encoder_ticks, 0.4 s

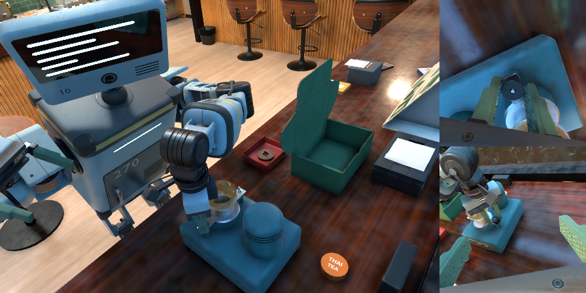R joints 74 82 14 138 -73 77 34, 344 -283 322, 77 48 -42, 51 -86 -7, 110. L joints 128 -4 -81 67 -80 102 -56, 493 -81 133, 0 0 -100, -78 63 0, 30. Torso joints 427. Base. Camera 846 -325 650, -58 55 -60, 74 66 -12
2893,2982,2208,3619,1217,2919,2437,110,3505,1998,1121,2805,1135,3207,1412,30,427,0,0,2048

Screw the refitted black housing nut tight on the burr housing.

2893,2982,2209,3619,1217,2919,2437,110,3520,2000,1098,2806,1156,3191,1954,41,427,0,0,2048
